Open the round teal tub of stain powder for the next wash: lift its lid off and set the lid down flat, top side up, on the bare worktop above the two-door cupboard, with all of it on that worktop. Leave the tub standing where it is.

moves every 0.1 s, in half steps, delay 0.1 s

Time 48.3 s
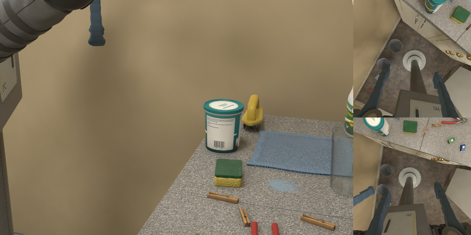C519 R455558540500600500515500401124e457519461 L447570595500600500515500401124e439531674

hold
R504502502 L506504501500502497500
R511504507500500497500 L514510501499504496500
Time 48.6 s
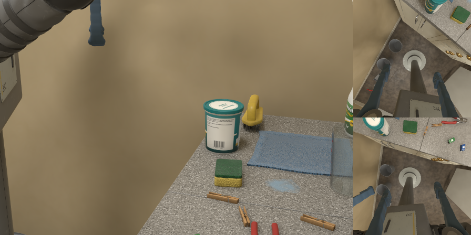C519 R455558540500600500515500401124e457519461 L447570595500600500515500401124e439531674

R523510515501498494500 L529522504498510488500
R539516525502498493500 L549536506497516481500
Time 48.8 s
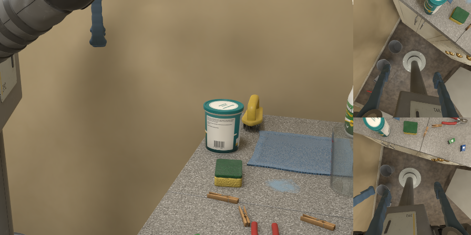C519 R456559541501600500515500401124e457519461 L448571595502600500514499401124e439532674

R555524535502496490500 L566550508497522471500
R570532543504496486500 L579558507496526467500
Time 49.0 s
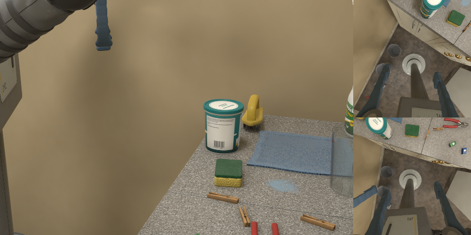C519 R459560543503600501516500401124e458519462 L453575596508600499508498400124e439533676

R578538550503494485500 L584562508495528465500
R582540552503494482500 L584564508493528464500
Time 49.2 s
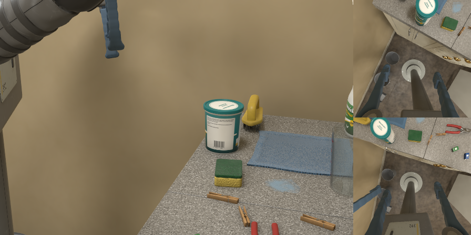C519 R465563547507600502517501401124e459520465 L460580597517598497500497400124e438536678

R583542553503494482500 L586562507492528462500
R582542552504496483500 L583562506491528464500
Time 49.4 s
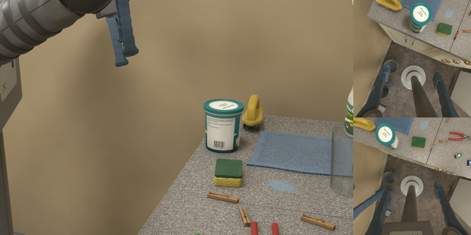C519 R473567552512599503519500402124e462521468 L467586597527596493491495401124e437541681

R582544552504496483500 L582560505489528462500
R582544552504496483500 L582560505488526463500
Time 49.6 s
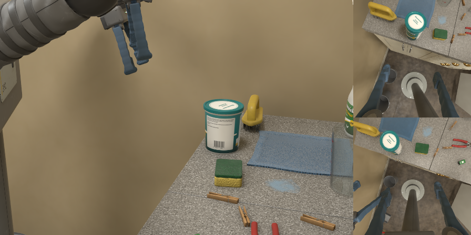C519 R480570557516599504520501402124e464523472 L475591598537592488482494402124e435546685

R582546552504494483500e528534537 L579560505488526463500
R582546552504494483500 L579560505487526462500
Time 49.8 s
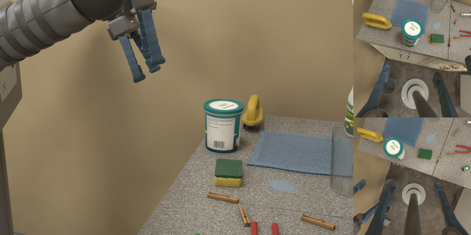C519 R487574561521598505521501402124e466525475 L482596599545587482473493404124e432553689

R582548552504496483500 L578558503485526463500
R579550551504496483500 L575558503485526463500
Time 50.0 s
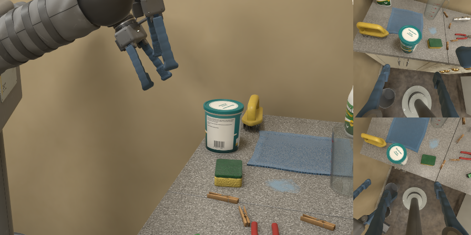C519 R494579566525597507523501403124e468528479 L489602599553581475465493407124e428560693

R579550551504496483500 L574556501484524462500
R579552549503496485500 L572556502482524463500
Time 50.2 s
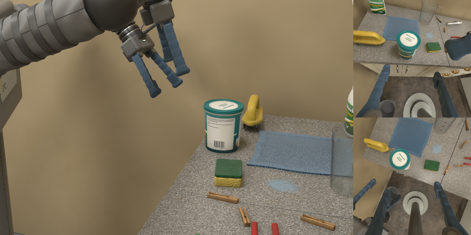C519 R501583571529595508524501403124e470531482 L495607599558574467457494410124e424566696

R578552550504496486500 L571554501481524464500
R578554550504496486500 L569554502481524464500
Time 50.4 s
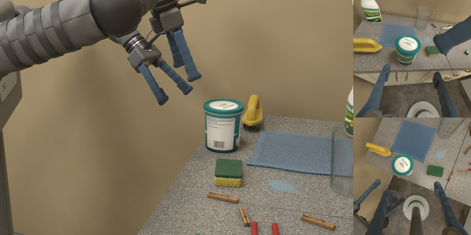C519 R508587575533594509526500403124e472534486 L502612599563566459450494414124e420573698

R576554548504496486500e520550540 L568554501479524465500
R576554548503496485500 L567554502479524465500
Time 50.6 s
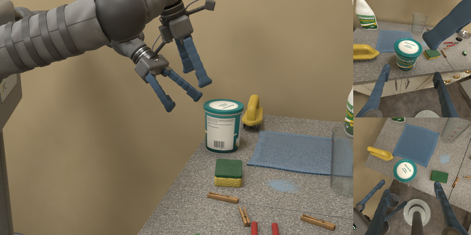C519 R514592579536593510527500404124e474537490 L508616599566556451443495418124e416578699

R570552543504496486500 L562550503478524467500
R560546538503496487500 L558546501479522468500e510522490
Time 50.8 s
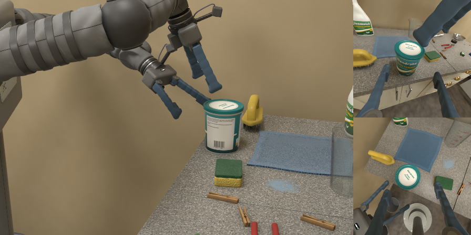C519 R521597584540591511528500404124e475541494 L513621599567547443437496423124e414583699

R546536530502496490500 L548536502483516473500e519504489
R532524520502498493500 L535524502489510481500e524494488
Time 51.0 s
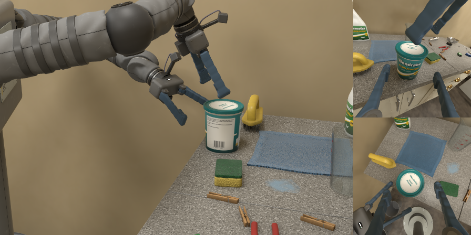C519 R526601587542590513529500404124e476545498 L518625599567537435431498428124e415585698

R517514512 L520514502493506488500e518494493
L510506502496504495500e507496496
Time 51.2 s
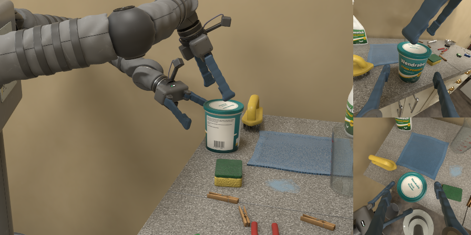C519 R529603589544589513530500405124e476547500 L521627599567531432429500430124e417584697

hold
hold
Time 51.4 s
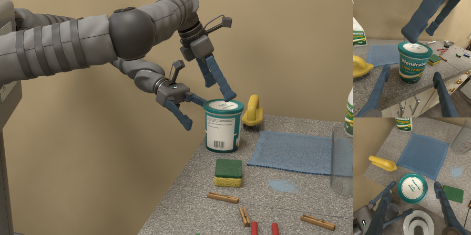C519 R529603589544589514530500404124e477548500 L522628600567529431428500430124e418584697

R500500500
hold
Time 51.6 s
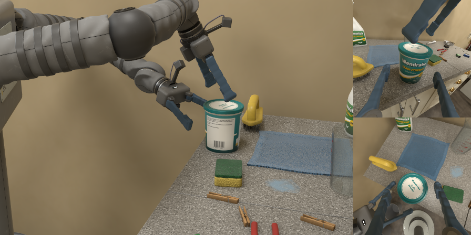C519 R529603589544589514530500404124e477548500 L522628600567529431428500430124e418584697

hold
hold
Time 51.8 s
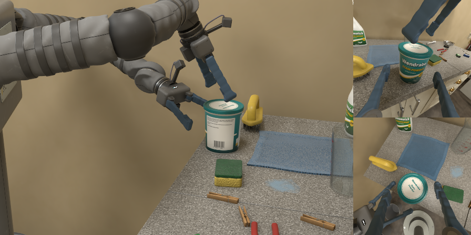C519 R529603589544589514530500404124e477548500 L522628600566529431428500431124e418583697

R503504500 L506502492
R507510502 L514506483
R514524504 L527514470
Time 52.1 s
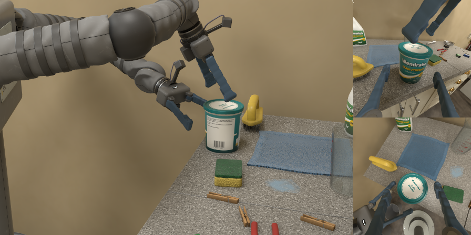C519 R529603589544589514530500404124e477548500 L522628599567529431428500430124e419584697

R516534507 L538518461
R519540507 L545520455
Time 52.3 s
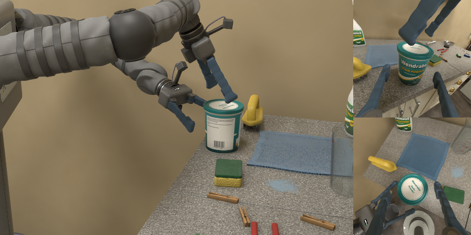C519 R530605590544589514529500404124e477549501 L524629597566529431428500431124e421585695

R519540507 L547520453
R515532506 L538516461
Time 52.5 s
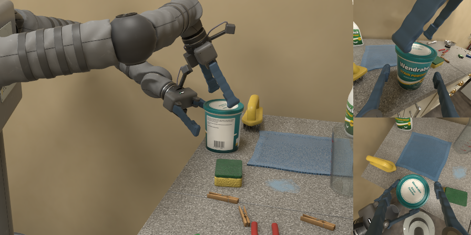C519 R532608590544589514529500404124e477551502 L528630593566529431428500431124e425588692

R513524503502500499476 L528510471500498500471
R508514501 L517506483
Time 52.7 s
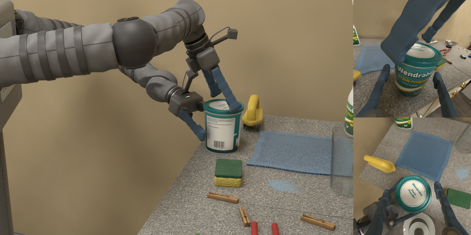C519 R533612591544589514530500404124e477553503 L532632589566529431428500431124e429590688

R506508501 L511504491
hold
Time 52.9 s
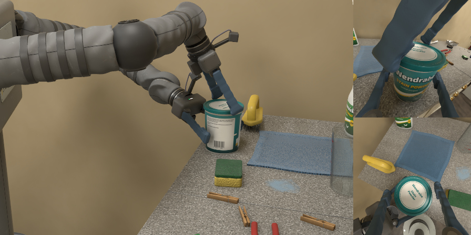C519 R534613591544589514530500404124e477554503 L534633588567529431428500430115e430592686

R501502502
L502502499
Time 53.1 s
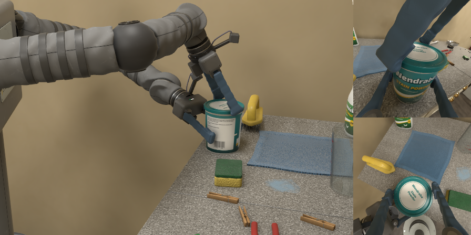C519 R535614591545588514529500404110e478555503 L534633587567529431428500430100e431592686

L502502499500500500494
hold
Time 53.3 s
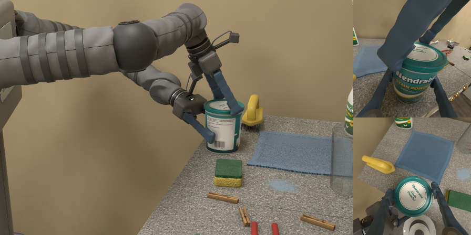C519 R535614591545588514529500404109e478555503 L534633587567529432428500430100e431592686

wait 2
R498498501 L502506499
R498496501 L502508499
R498490501 L502510499
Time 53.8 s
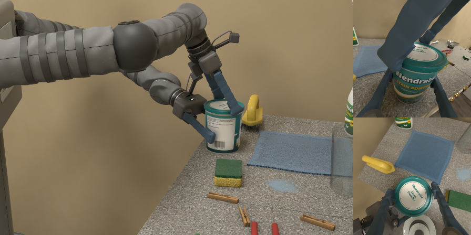C519 R535614591545588514530500404109e478555503 L534633587567529432429500430099e430592686

R498484501 L502512499
R498476501
R500466503
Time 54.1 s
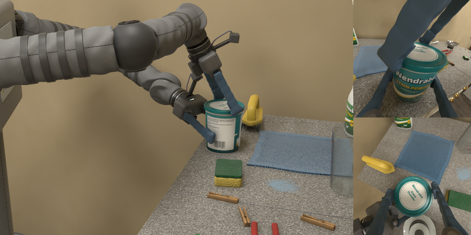C519 R535614591545588514529500404109e478554503 L534633587567529431428500430099e431592686

R500454503 L500510500
R498444504 L497510500500500503525
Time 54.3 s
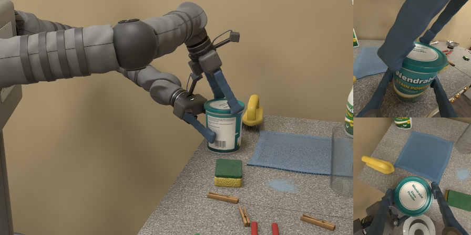C519 R535613591544589513529500404109e477554503 L535632587567528432429501430099e430593686

R497442503 L496508498
R499468498 L497500497
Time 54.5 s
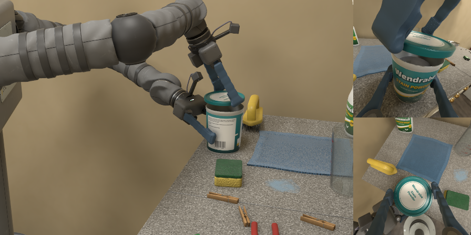C519 R534607591545588514530500404109e477551504 L534633587567529432429500430099e430593686

R502480499
hold
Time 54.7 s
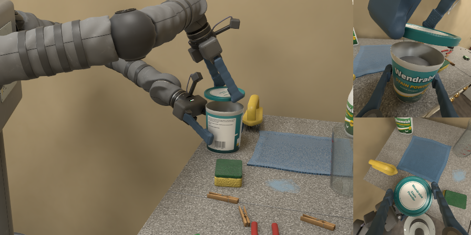C519 R535604591545588514530500404109e477549503 L534633587567529431429500430123e430593686

L500498500
hold
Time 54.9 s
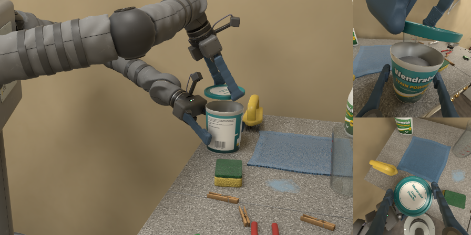C519 R535603591545588514530500404109e476548504 L534633587567529431428500430124e431593686

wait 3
R505502491 L494496508
R512504477e503510482 L486494517
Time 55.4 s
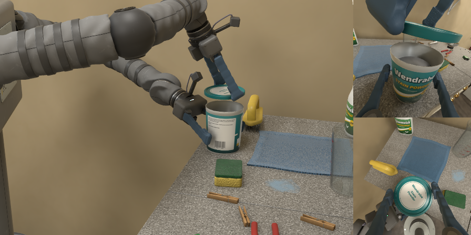C519 R535603591545588514530500404109e476548504 L534633587567529431428500430124e431593686

R526506453e503514463 L471486531
R539510428e502516446 L456480544
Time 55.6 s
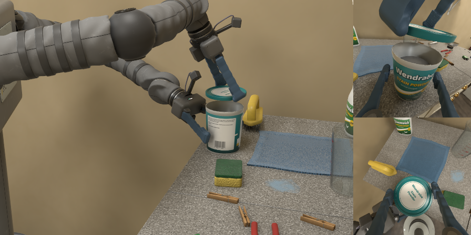C519 R536604589545588514530500404109e477549502 L533632589567529431428500430124e429592687

R551512405500502500500e501516432 L440474563
R559516389 L432470572
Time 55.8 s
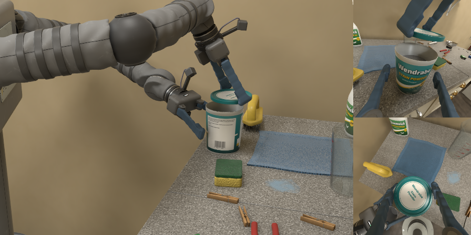C519 R540604582545588514530500404109e477550498 L529630593567529432429500430124e426591690

R564526382 L432472572
R564536382498502501500 L439474561
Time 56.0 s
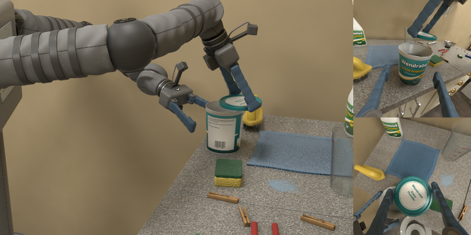C519 R545606573545588514529501404109e477552491 L522628600567529432429500430124e420587695

R562550386 L455482545
R558562392499504498500 L470488530
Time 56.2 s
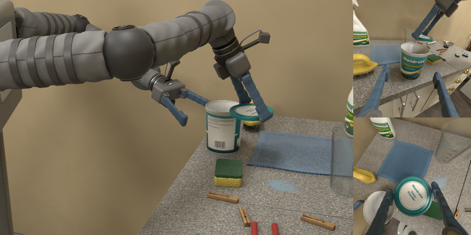C519 R551609562544589514528500404109e477554485 L517625605567529432429500430124e414582700

R555576397 L483494514
R553582401
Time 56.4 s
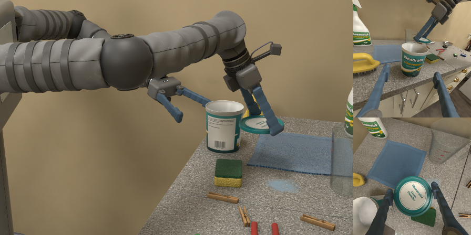C519 R556615553544589513528500404109e476557480 L515624607567529432429500430124e410578701

R550588404
R548588408e492560468 L500500500
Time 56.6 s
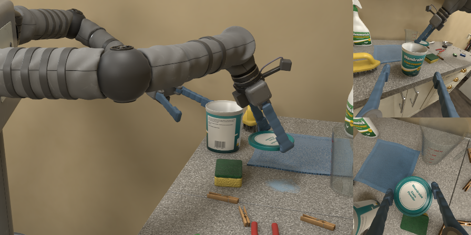C519 R561622545545589513527500404109e476561475 L514624608567529432429500430124e410577702

R541590424500502500500
R531586446
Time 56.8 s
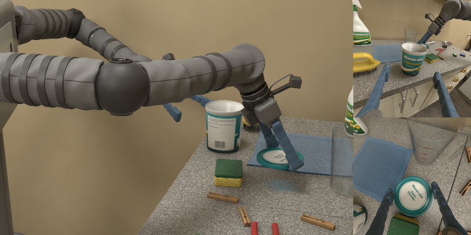C519 R565630537545589513527500404109e475566472 L514624608567529431428500430124e410577702

R517570470
R507550486499500498515
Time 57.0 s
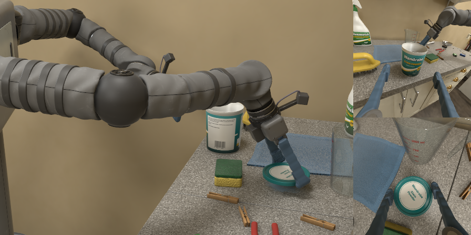C519 R568638532544589513527500404109e475571471 L514624608567529431428500430124e410577702

R502528496
R500516500
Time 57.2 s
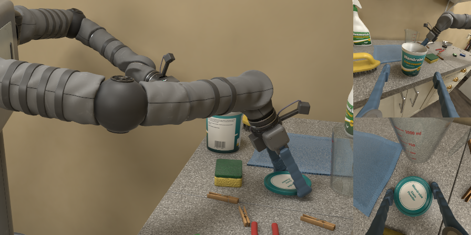C519 R568642531545589512527500404109e474574471 L514624608567529431428500430124e410577702

hold
hold
